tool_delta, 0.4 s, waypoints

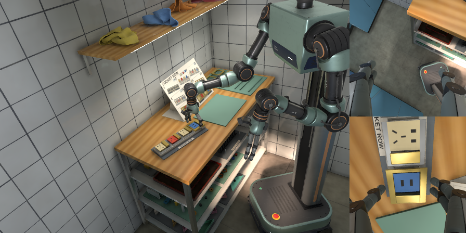R -21 957 1311, 0 100 0, -63 0 78, 94, tips 0 -56 145, 12 55 146, -12 55 146. L 208 795 870, -29 96 -4, 22 11 97, 126, tips 0 75 145, 12 -74 147, -12 -74 147. Base. Camera 1011, -9 56 82, 99 15 0

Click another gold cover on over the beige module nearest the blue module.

R500500468500500500501t500500500i500501500m500500500 L500500500500500500500 B500500500
